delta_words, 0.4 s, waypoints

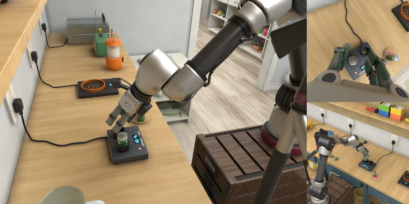R -88 454 628, -44 85 28, 53 0 85, 52. Camera 596, 2 52 85, 100 -4 0

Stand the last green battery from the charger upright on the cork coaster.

R left 1 down 8 near 7 tipaway 0
